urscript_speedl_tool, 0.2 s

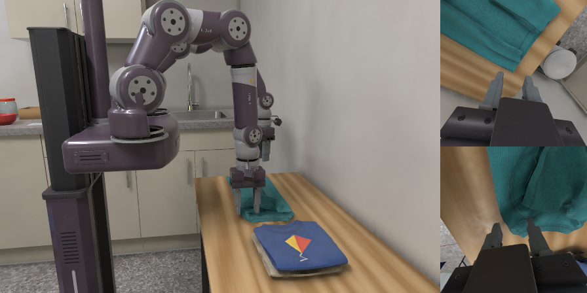R 74 390 844, 0 100 0, 99 0 14, 45. L 163 329 1190, 0 100 -1, -46 0 89, 36. Base. Camera 421, 0 23 97, 100 1 0

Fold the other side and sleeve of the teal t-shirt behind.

speedl(in_tool([0.019, 0.026, -0.078, 0.00, 0.00, 0.00]), a=5) # right
rq_move(132) # right
speedl(in_tool([0.002, 0.001, -0.001, 0.00, 0.00, 0.00]), a=5) # left
rq_move(156) # left
set_base([0.000, 0.000, 0.00])
